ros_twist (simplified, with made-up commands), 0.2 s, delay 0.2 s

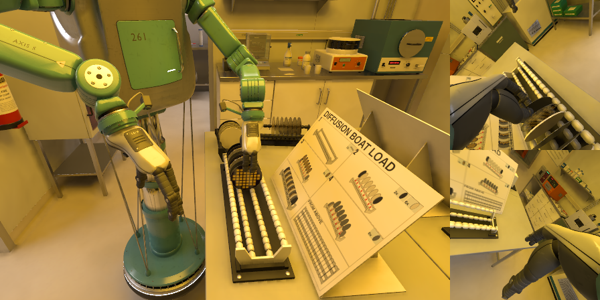R 487 -275 212, 0 0 -100, 100 0 0, 96, tips 15 -12 123, 21 106 124, 4 106 125. L 470 39 118, -10 10 -99, -70 70 14, 2, tips 15 -39 124, 21 -55 125, 4 -56 125. Base. Camera 818 -456 517, -57 65 -50, 75 66 1

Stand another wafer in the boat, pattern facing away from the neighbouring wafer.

right_twist: {linear: {x: 0.000, y: 0.000, z: 0.000}, angular: {x: 0.00, y: 0.00, z: 0.00}}
right_gripper: {position: 0.096}
right_thumb: {thumb_x: 0.000, thumb_y: 0.000, thumb_z: 0.000}
right_index: {index_x: 0.000, index_y: 0.000, index_z: 0.000}
right_middle: {middle_x: 0.000, middle_y: 0.000, middle_z: 0.000}
left_twist: {linear: {x: 0.008, y: -0.007, z: 0.000}, angular: {x: 0.00, y: 0.00, z: 0.00}}
left_gripper: {position: 0.007}
left_thumb: {thumb_x: 0.000, thumb_y: 0.007, thumb_z: -0.003}
left_index: {index_x: 0.000, index_y: 0.000, index_z: 0.000}
left_middle: {middle_x: 0.000, middle_y: 0.000, middle_z: 0.000}
cmd_vel: {linear: {x: 0.000, y: 0.000}, angular: {z: 0.00}}
